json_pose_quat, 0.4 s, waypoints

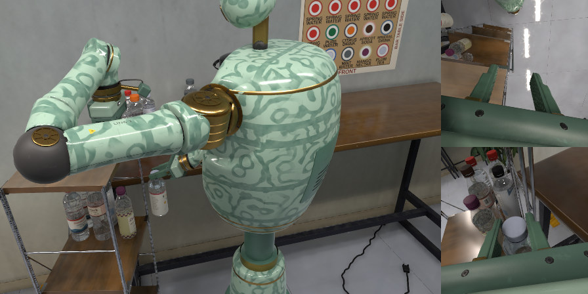R 430 -7 1130, 83 39 -40, 43 -90 1, 34. L 252 289 1429, -1 1 -100, -47 88 1, 50. Base. Camera -387 822 1839, 47 -74 -47, -85 -52 -3
{"right": {"position": [0.430, -0.007, 1.130], "rotation": [0.118, -0.816, -0.189, -0.534], "gripper": 0.034}, "left": {"position": [0.252, 0.289, 1.429], "rotation": [0.004, 0.243, -0.970, -0.005], "gripper": 0.050}, "base": [0.000, 0.000, 0.000]}

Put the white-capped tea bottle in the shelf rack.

{"right": {"position": [0.425, 0.023, 1.099], "rotation": [0.097, -0.822, -0.157, -0.538], "gripper": 0.024}}
